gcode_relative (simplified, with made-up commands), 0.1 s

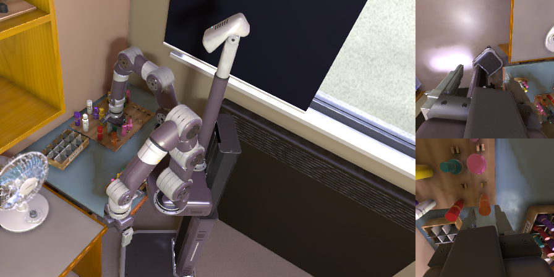R 301 -385 110, 2 2 -100, -88 47 -1, 44. L 251 332 355, 1 0 -100, 59 -81 0, 94. Base. Camera 246 931 1426, -24 -69 -69, -97 12 21

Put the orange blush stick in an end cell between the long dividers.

T1 G91 G1 X0.0 Y0.0 Z-6.6
